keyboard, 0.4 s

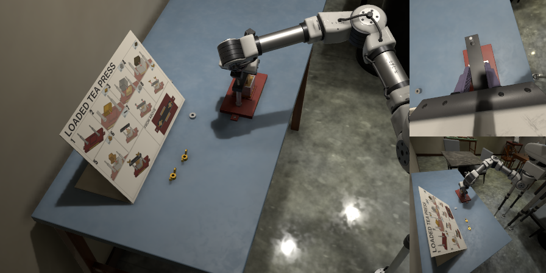R 69 1011 1075, 20 80 56, 94 0 -33, 32. Base. Camera 1127, -4 78 62, 100 6 0

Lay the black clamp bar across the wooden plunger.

> z15
